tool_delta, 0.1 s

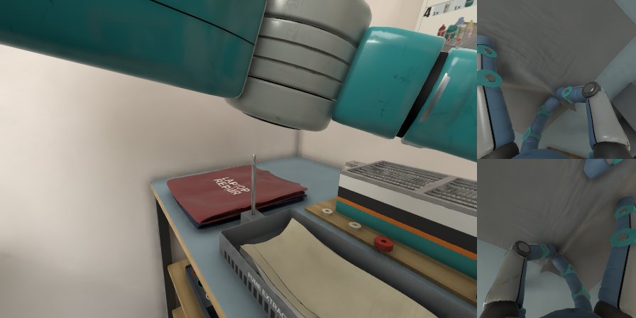R 373 263 -103, 1 100 0, 97 -1 25, 0, tips 0 -10 118, 90 0 114, 0 3 114, -89 0 114. L 285 263 59, 0 100 -1, -97 -1 -24, 0, tips 0 9 117, 92 0 112, 0 -3 114, -92 0 112. Base. Head 39 15. Camera 271, 0 26 97, 100 0 0

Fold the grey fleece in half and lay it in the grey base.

R500499503t500513493i494500504m500484491r506500504 L500500502t500489494i495500504m500515490r505500504 B500500500
